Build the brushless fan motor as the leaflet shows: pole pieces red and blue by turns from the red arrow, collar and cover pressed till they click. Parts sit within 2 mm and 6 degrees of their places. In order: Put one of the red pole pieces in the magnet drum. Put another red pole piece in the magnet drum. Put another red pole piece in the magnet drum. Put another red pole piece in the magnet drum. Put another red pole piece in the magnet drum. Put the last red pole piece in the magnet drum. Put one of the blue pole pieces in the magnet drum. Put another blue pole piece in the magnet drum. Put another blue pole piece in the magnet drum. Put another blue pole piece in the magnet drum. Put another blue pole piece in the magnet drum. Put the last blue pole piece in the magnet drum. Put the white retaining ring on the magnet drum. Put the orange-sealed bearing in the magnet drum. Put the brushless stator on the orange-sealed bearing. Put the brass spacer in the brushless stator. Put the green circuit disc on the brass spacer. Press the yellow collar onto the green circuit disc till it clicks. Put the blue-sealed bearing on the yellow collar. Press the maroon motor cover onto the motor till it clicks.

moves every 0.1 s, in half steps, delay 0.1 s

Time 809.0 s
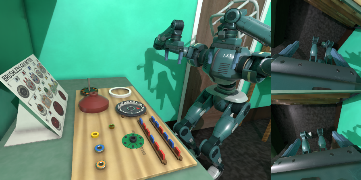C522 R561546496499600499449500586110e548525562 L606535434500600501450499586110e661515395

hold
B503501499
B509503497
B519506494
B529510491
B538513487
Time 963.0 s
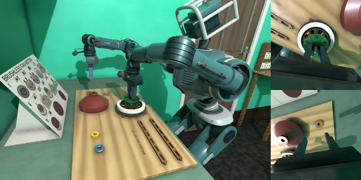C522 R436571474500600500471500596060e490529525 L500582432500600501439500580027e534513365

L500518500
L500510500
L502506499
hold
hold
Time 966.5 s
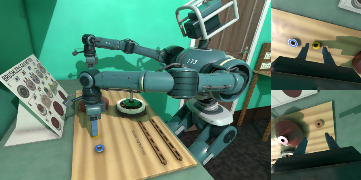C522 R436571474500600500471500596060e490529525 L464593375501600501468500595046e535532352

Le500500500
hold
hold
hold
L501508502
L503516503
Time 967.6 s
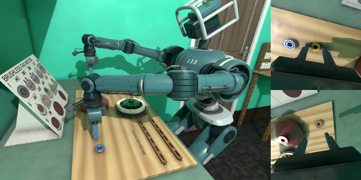C522 R436571474500600500471500596060e490529525 L465598376501600501468500595046e535533352

L500502500
L500502500500500500460
L500500500500500500460
L500500500500500500460
L500500500500500500467
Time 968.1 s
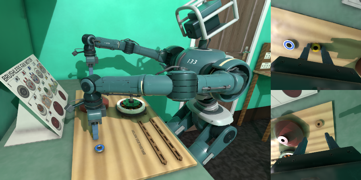C522 R436571474500600500471500596060e490529525 L465598376501600501468500595032e535533352

hold
hold
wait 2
L501476502
L505452507
L513432523
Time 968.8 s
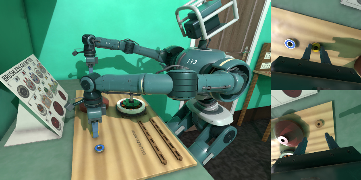C522 R436571474500600500471500596060e490529525 L465593376500600501468500595028e536531352

L524428540
L535428557
L542438570
L548448580e510454509
L552458585e507460512
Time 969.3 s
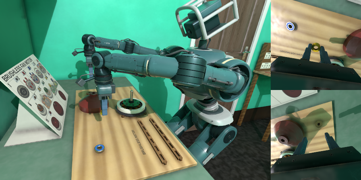C522 R436571474500600500471500596060e490529525 L475576392500600500468500595028e539520352

L553466587502500499500e503470514
L554472589e500474517
L554476589
L557480592
L556484590
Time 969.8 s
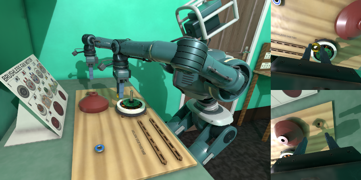C522 R436571474500600500471500596060e490529525 L490569416501600500468500595028e538512358

L552488585
L543492571
L530496550e495486526
L517504528e499492513
L505512509
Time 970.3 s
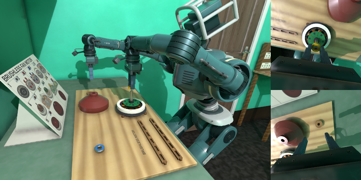C522 R436571474500600500471500596060e490530525 L500567432501600500468500595028e536508366

L500512500
L499508498
hold
L500502500
hold
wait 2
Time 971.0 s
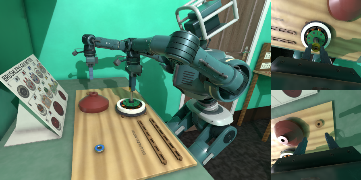C522 R436571474500600500471500596060e490530525 L500569432501600500468500595028e536509366

L500502500
L500504500
L500508500
L500510500
L500512500
L500516500
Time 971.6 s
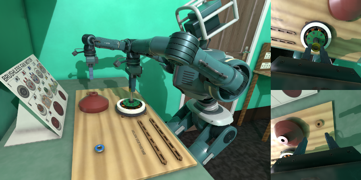C522 R436571474500600500471500596060e490530525 L500571432501600500468500595028e535510365

L500524500
L500532500
L500538500
L500538500
L500532500
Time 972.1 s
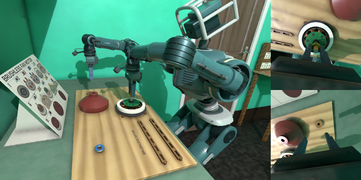C522 R436571474500600500471500596060e490530525 L500580432501600500468500595028e533514365

L500526500
L502520499501500502500
L502514499
L500510500
L500510500
